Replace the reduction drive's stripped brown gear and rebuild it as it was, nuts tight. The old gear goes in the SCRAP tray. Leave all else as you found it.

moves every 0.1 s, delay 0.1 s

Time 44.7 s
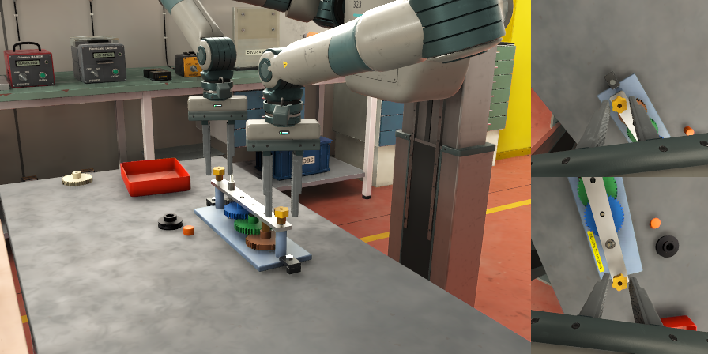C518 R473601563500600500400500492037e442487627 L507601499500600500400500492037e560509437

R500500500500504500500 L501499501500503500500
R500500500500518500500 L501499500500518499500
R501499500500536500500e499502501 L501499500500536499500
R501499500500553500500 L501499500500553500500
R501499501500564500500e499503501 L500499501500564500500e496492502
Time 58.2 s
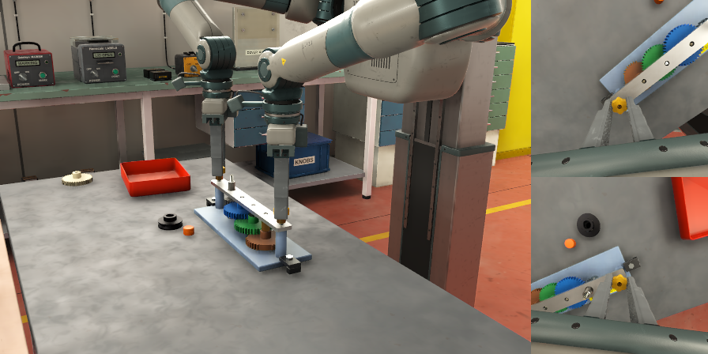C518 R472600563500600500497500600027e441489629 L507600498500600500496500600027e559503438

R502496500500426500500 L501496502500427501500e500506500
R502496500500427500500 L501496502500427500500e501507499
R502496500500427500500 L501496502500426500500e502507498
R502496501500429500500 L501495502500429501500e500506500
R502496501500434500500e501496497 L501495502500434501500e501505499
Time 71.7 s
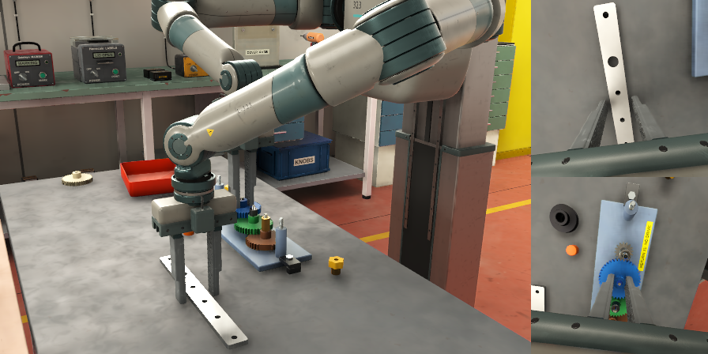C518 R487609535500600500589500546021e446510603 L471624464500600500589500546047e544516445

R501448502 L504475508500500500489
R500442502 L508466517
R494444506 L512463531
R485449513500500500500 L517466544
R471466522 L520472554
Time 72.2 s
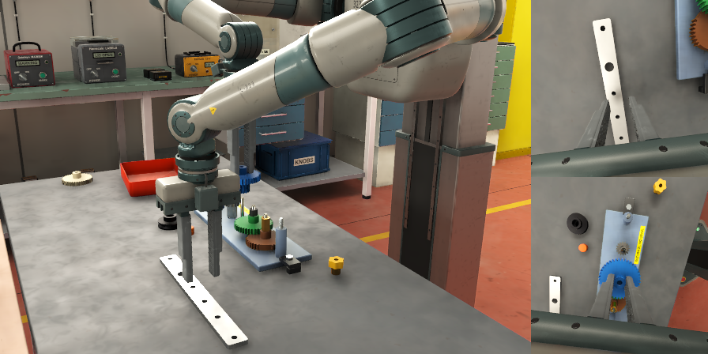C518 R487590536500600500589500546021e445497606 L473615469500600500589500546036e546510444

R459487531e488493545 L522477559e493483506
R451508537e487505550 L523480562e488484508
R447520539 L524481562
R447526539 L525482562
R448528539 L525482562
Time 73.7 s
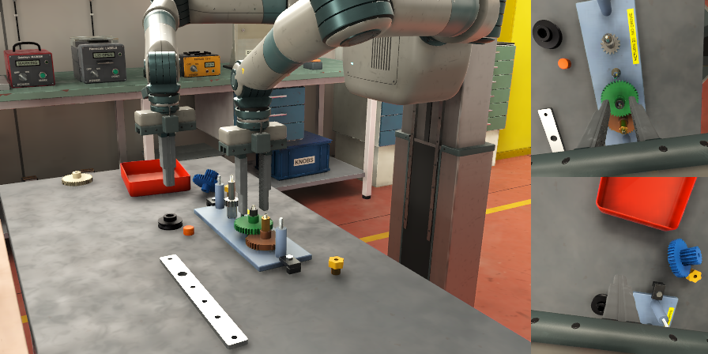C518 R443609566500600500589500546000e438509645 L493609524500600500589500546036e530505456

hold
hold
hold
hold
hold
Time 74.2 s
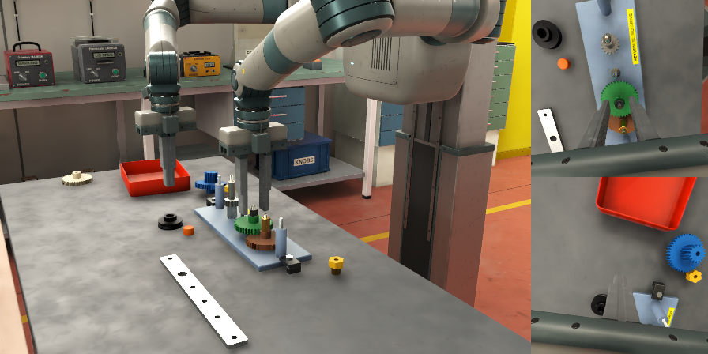C518 R443609567500600500589500546000e438509645 L493609524500600500589500546036e530505456

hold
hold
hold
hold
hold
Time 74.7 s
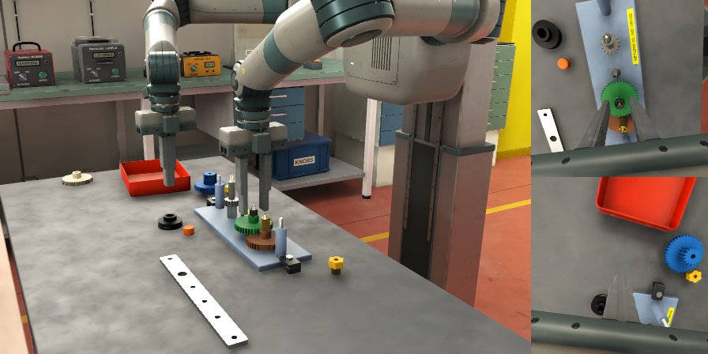C518 R443609567500600500589500546000e438509645 L493609524500600500589500546036e530505456

hold
R501499500500500500536
hold
hold
hold
hold
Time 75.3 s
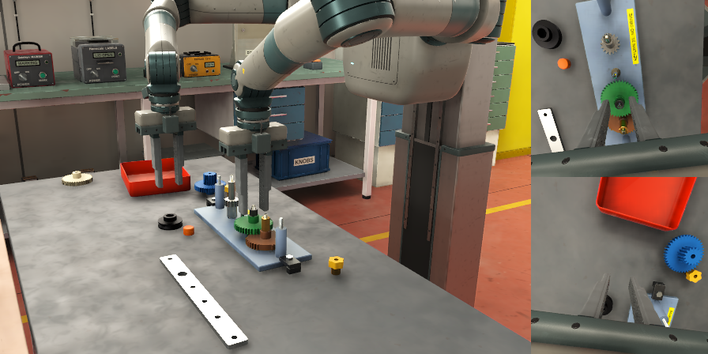C518 R443609566500600500589500546036e438509645 L493609524500600500589500546036e530505456

hold
L501505501
L501511500
L501514500
L501513500
hold
L501504501
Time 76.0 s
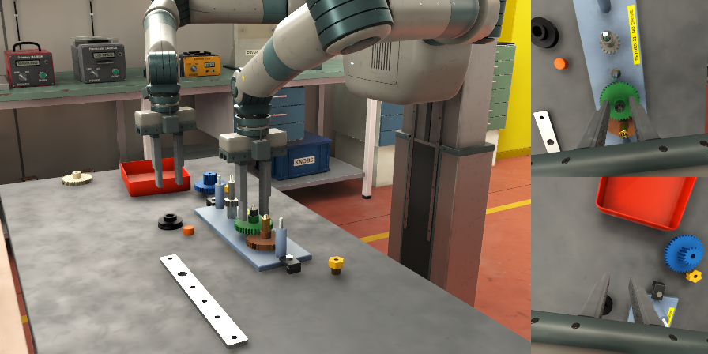C518 R443609566500600500589500546036e438509645 L493613524500600500589500546036e529508456

hold
L501500500
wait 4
L502499500
L502500499
hold
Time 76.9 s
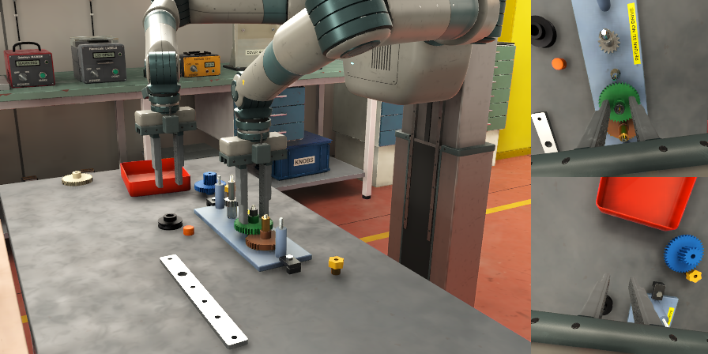C518 R443609566500600500589500546036e438509645 L493614524500600500589500546036e529509457

hold
L501499500
hold
hold
L501499501500500500464
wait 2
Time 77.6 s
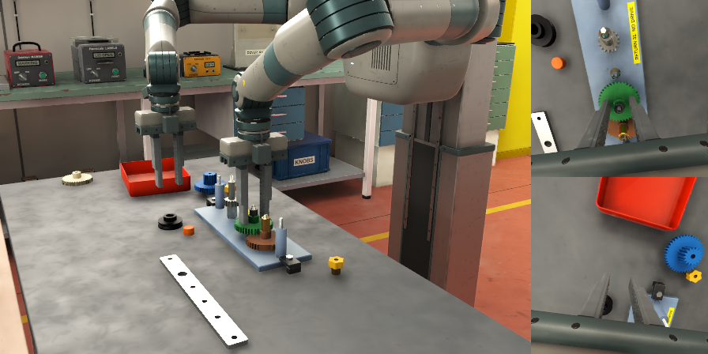C518 R443609566500600500589500546036e438509645 L494614524500600500589500546034e529509456

hold
L501495500
L501487500
L501474500
L501461501
L501451501e506466498
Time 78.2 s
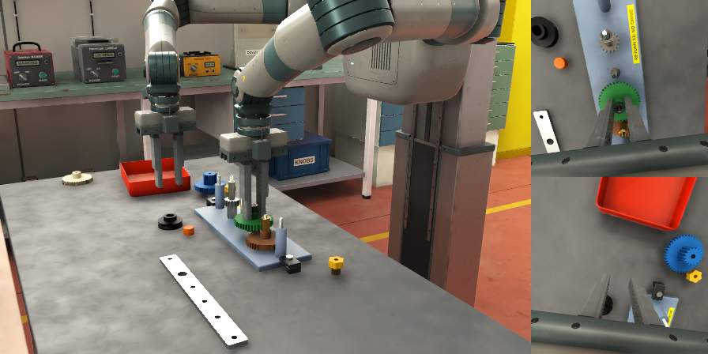C518 R443609566500600500589500546036e438509645 L494611524500600500589500546021e530507456

L501446500e508462498
L498454492
L492472478
L487495464
L483516454
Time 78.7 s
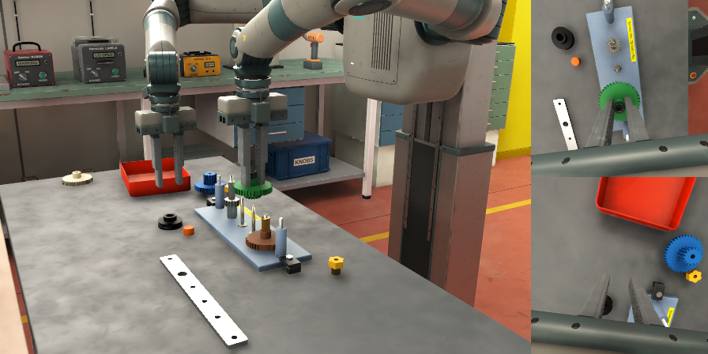C518 R443609567500600500589500546036e438509645 L493592521500600500589500546021e534494454

L482529450
L481535449
L480536449e512523489
L481536450e509522492
L484535456
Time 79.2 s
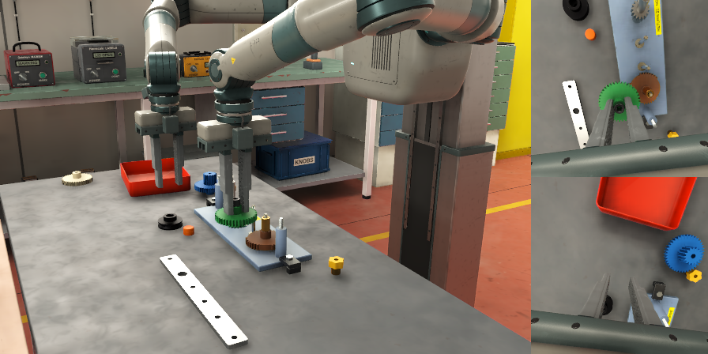C518 R443609566500600500589500546036e438509645 L485603502501600501589499546021e541502448

L488532467
L493527479
L496520489
L499513496
hold
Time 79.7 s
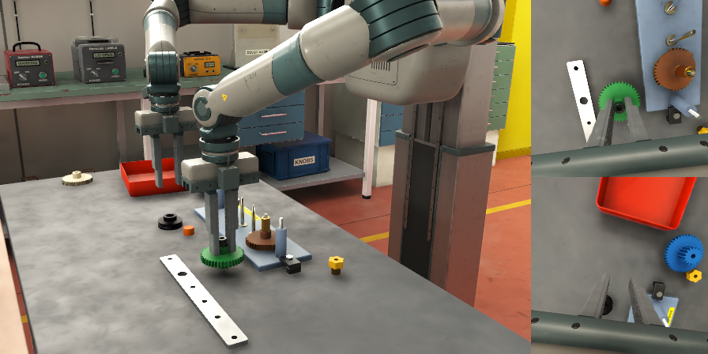C518 R443609566500600500589500546036e438509645 L480616489500600500589499546021e543510446

hold
hold
hold
L501499501500500500515
hold
hold
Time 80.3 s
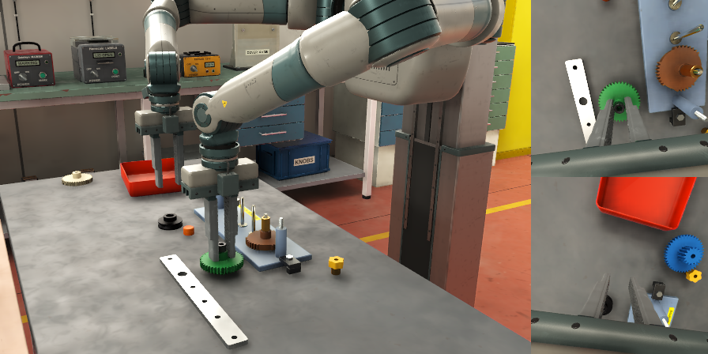C518 R443609566500600500589500546036e438509645 L480618488500600500589500546029e543511446

hold
L501498501
L501490501
L501480501
L502466502e504479498
L506456506500500500496
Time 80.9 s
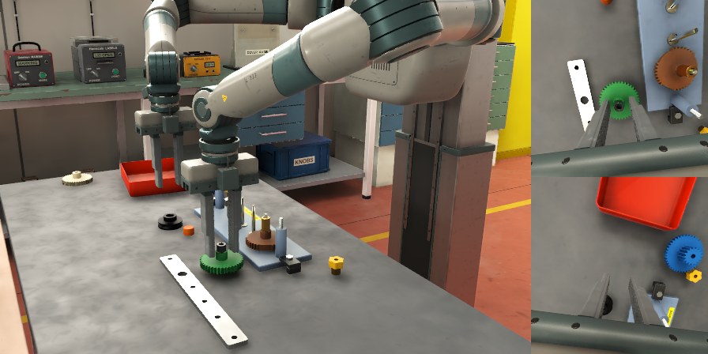C518 R443609566500600500589500546036e438509645 L480614489500600500589500546036e543510446

L517458519
L528467533
L539479544
L543489549500500500500e495491504
L541500546
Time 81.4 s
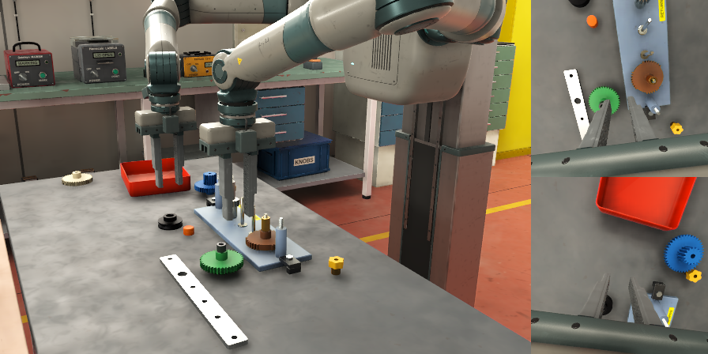C518 R443609566500600500589500546036e438509645 L489600499500600500589500546032e546500445

L535511540
L525522527
L514528515
L506527506
L502520503
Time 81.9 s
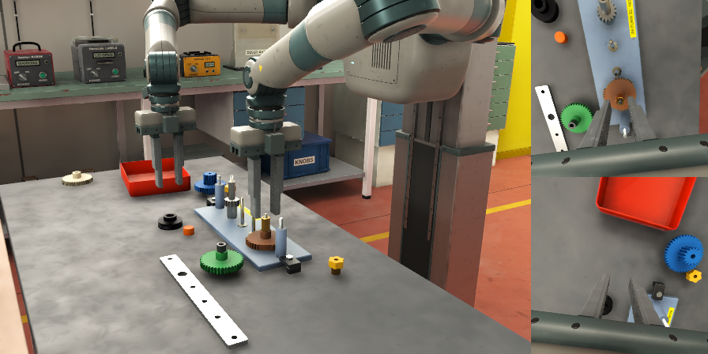C518 R443609566500600500589500546036e438509645 L500607512500600500589501546032e542503447

L501512502
L501505501
hold
hold
hold
L501499500500500500468
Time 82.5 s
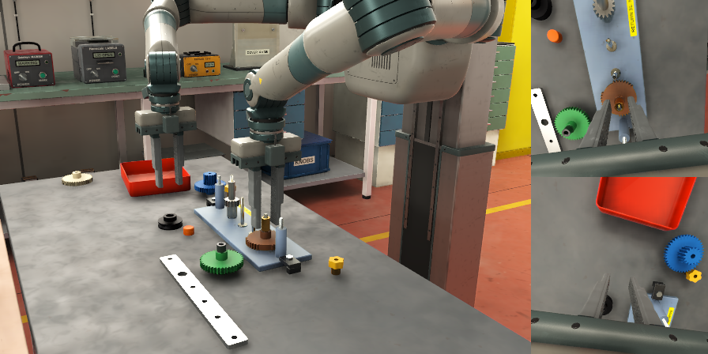C518 R443609566500600500589500546036e438509645 L500611512500600500589500546032e541507447

hold
hold
hold
R501494501 L501494501
R501485500 L501485501
R505473497 L501471501e503478499
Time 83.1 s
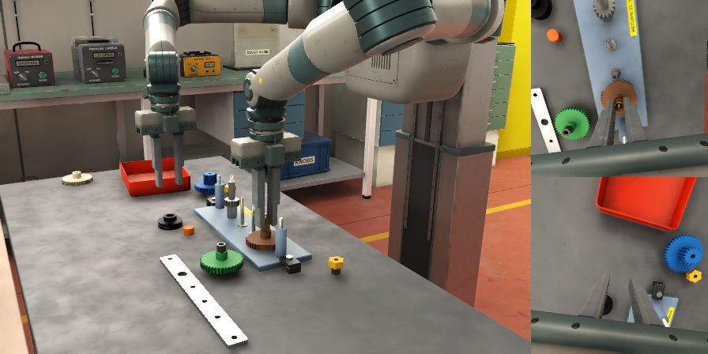C518 R443609566500600500589500546036e438509645 L500611512500600500589500546016e541507447

R510461491 L501458500
R521459482 L504452492
R532465471 L509456478
R542477460 L516468461
R549487454e505492445 L521483447
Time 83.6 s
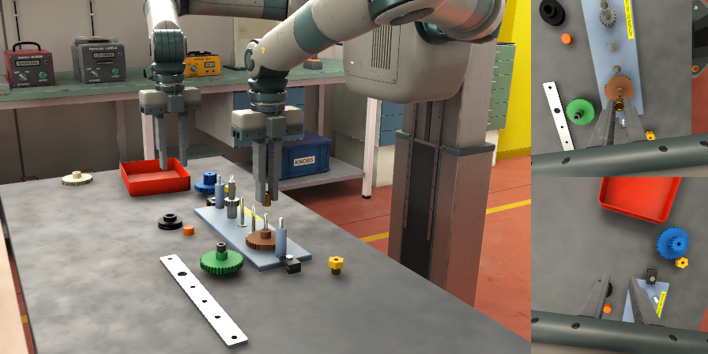C518 R448596562500600500589500546036e438502642 L501596510500600500589501546016e546497445

R552494451 L524495438e561500473
R552497451 L526501434e564502475
R552498451 L526503433
R552499452 L525503434
R552499452 L525504435
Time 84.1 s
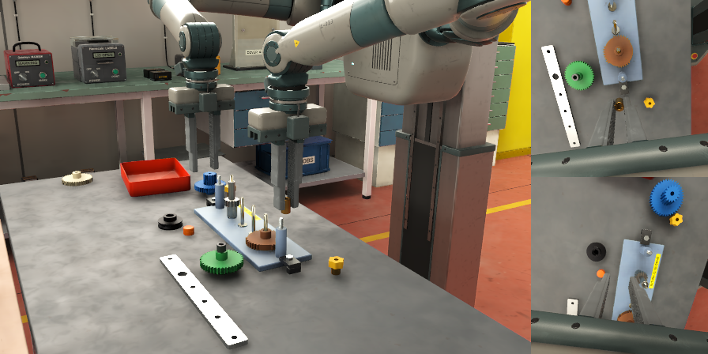C518 R468592542500600500589500546036e442499618 L510593485499600501589500546016e571495434

R552499452 L524504438
R551501453 L521506447e541507494
R550506454 L515510461
R544514460 L509510477
R535524468
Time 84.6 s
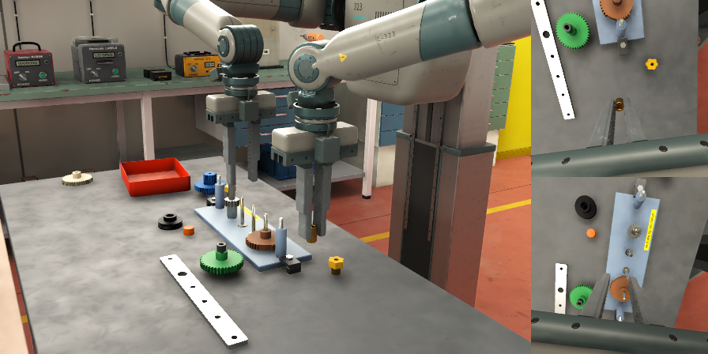C518 R489593522500600501589500546036e451502593 L519596461500600501589500546016e592499430

R524533478 L502502497
R515540488
R508542495
R504541498e507526491
R501535500
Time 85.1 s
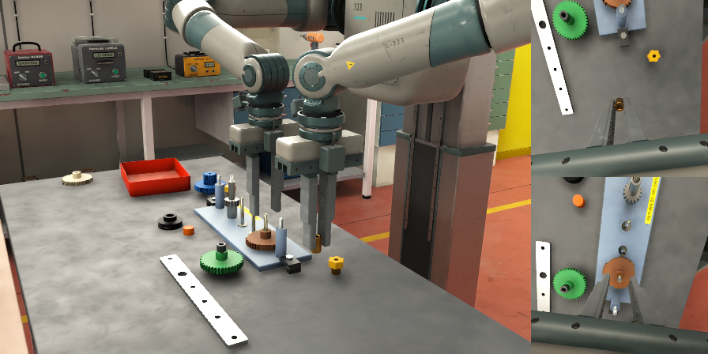C518 R499606512500600501589500546036e458512581 L520598458500600500589500546016e594500430

R501526501
R500516502
R500508501
hold
R500500501
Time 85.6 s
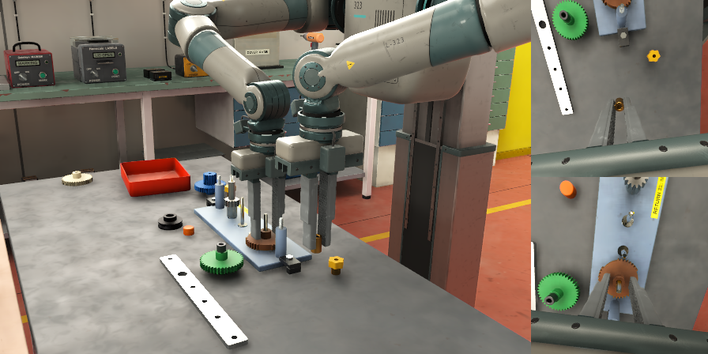C518 R500617512500600500589500546036e459518579 L520598458500600500589500546016e594499430

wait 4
R500498502 L500499503
hold
hold
L500498502
hold
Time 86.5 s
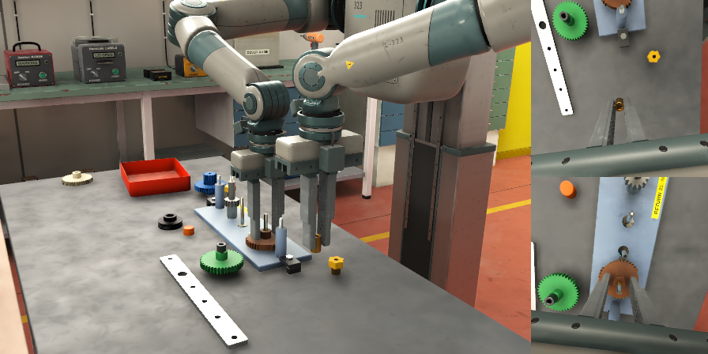C518 R499617512500600500589500546036e459518580 L519598459500600500589500546016e594499430

hold
R500499501500500500464
hold
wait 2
R501495502
R501486502
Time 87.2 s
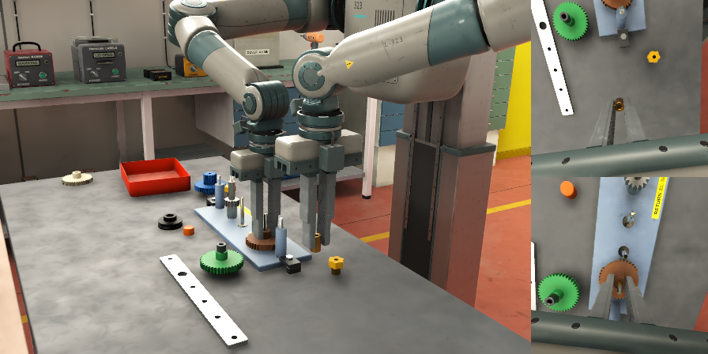C518 R499617512500600500589500546021e459518580 L519597459500600500589500546016e594499430

R501472501
R501459501
R501449502
R500444502
R497443506500500500500
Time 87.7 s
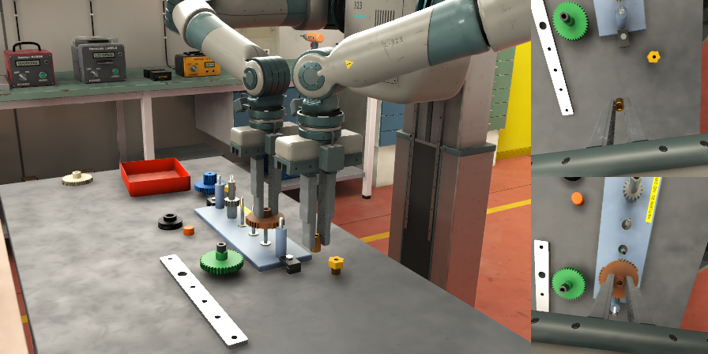C518 R499604512500600500589500546021e458511581 L519597459500600500589500546016e594499430

R493445513 L500499501
R484455526
R475469539
R467485550
R463497556e474494557
